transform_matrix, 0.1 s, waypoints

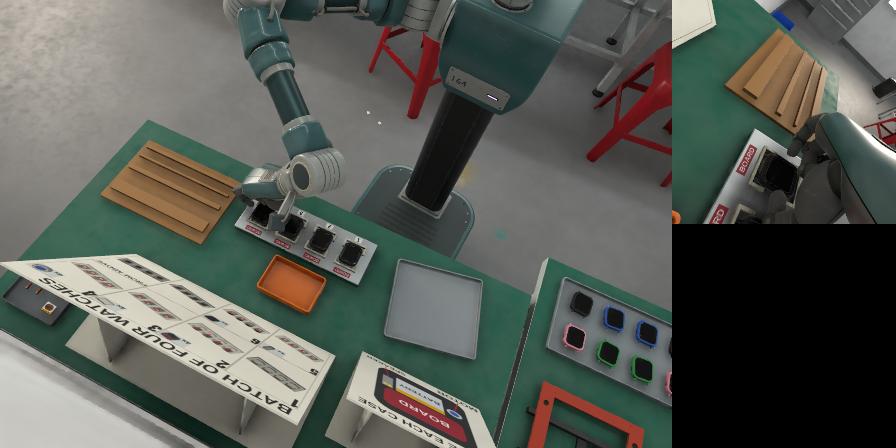R 535 -216 18, 0 0 -100, 9 -100 0, 25, tips 17 19 106, 17 74 107, 7 44 70, -10 41 61, -22 40 55. Base. Camera 892 92 827, -45 -19 -87, -53 85 9
matrix: 0.996 0.085 -0.001 0.535 0.085 -0.996 0.001 -0.216 -0.001 -0.002 -1.000 0.018; gripper: 0.025; thumb: 0.017 0.019 0.106; index: 0.017 0.074 0.107; middle: 0.007 0.044 0.070; ring: -0.010 0.041 0.061; little: -0.022 0.040 0.055
base: 0.000 0.000 0.000

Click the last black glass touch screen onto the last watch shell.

matrix: 0.996 0.093 -0.005 0.530 0.093 -0.996 0.002 -0.217 -0.005 -0.003 -1.000 0.032; thumb: 0.016 0.019 0.106; middle: 0.007 0.044 0.073; ring: -0.010 0.041 0.065; little: -0.022 0.041 0.058
